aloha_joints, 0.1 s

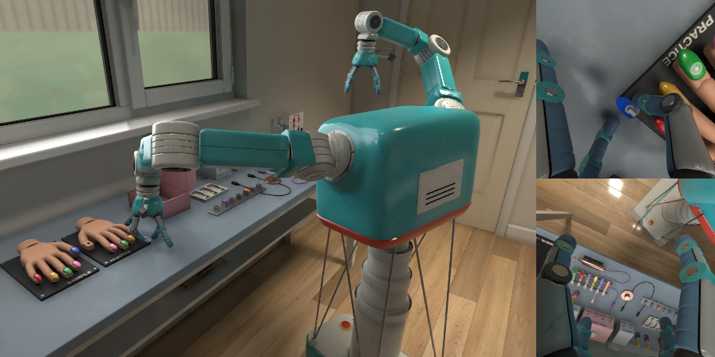R joints 126 68 -68 109 133 -106 -12, 329 -186 372, 0 0 -100, 0 100 0, 126, tips 0 -73 123, 72 0 123, 0 72 123, -72 0 123. L joints 54 101 -71 98 93 -70 -58, 372 594 17, -5 13 -99, -32 94 14, 25, tips 0 19 123, 93 0 111, 0 -19 123, -96 0 109. Torso joints 303. Base. Camera -557 834 560, 76 -53 -37, -57 -82 0
[0.947, 1.766, -1.236, 1.717, 1.625, -1.215, -1.019, 0.20, 0.000, 0.019, 0.123, 0.093, 0.000, 0.111, 0.000, -0.019, 0.123, -0.096, 0.000, 0.109, 2.199, 1.184, -1.194, 1.906, 2.322, -1.847, -0.213, 1.00, 0.000, -0.073, 0.123, 0.072, 0.000, 0.123, 0.000, 0.072, 0.123, -0.072, 0.000, 0.123, 0.303, 0.000, 0.000, 0.000]

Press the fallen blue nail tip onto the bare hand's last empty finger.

[0.948, 1.762, -1.234, 1.718, 1.623, -1.218, -1.013, 0.20, 0.000, 0.019, 0.123, 0.097, 0.000, 0.107, 0.000, -0.020, 0.123, -0.096, 0.000, 0.109, 2.199, 1.184, -1.194, 1.906, 2.322, -1.847, -0.214, 1.00, 0.000, -0.073, 0.123, 0.072, 0.000, 0.123, 0.000, 0.072, 0.123, -0.072, 0.000, 0.123, 0.303, 0.000, 0.000, 0.000]
